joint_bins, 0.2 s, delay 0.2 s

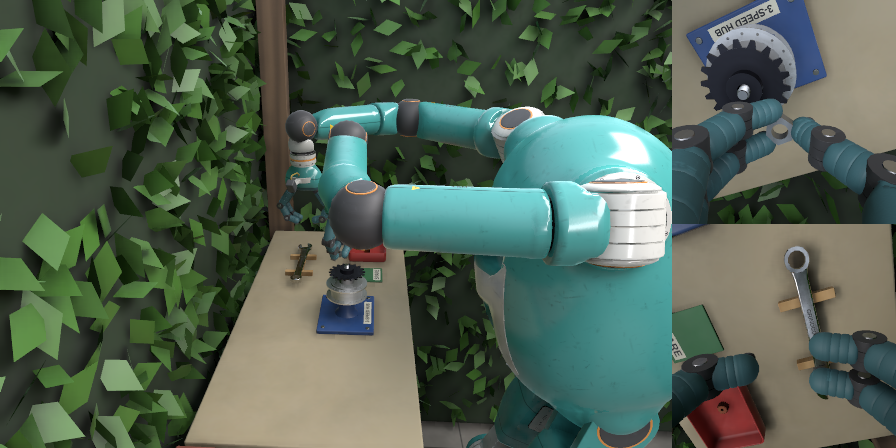R joints 75 70 -56 91 -90 93 -129, 503 -321 145, -2 1 -100, 97 -24 -3, 28, tips 0 -23 129, 12 22 131, -12 22 131. L joints 99 18 -66 88 -98 94 153, 416 -111 172, 9 -5 -100, 43 90 0, 6, tips 0 13 145, 12 -9 147, -12 -12 146. Torso joints 470. Base. Camera 355 895 652, 6 -92 -39, -100 -6 -1

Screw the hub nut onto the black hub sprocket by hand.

116 123 125 120 121 111 105 57 128 128 128 128 128 128 128 128 128 126 123 126 123 127 125 128 0 128 128 128 128 128 128 128 128 128 128 128 128 128
